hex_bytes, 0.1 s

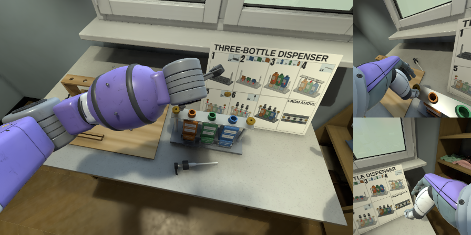R 465 330 237, -42 78 47, 74 0 68, 31, tips 15 15 124, 15 78 125, 6 43 74, -10 40 66. L -2 383 334, 18 97 14, 61 0 -80, 35, tips 15 -22 125, 24 -72 126, 7 -71 125, -10 -41 62. Base. Head 3 54. Camera 572, 0 81 58, 100 0 0

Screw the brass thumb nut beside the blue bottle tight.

800800800800800800AF5800800800800800800800800800800800800800800800800800800A4E800800800800800800800800800800800800800800800800800
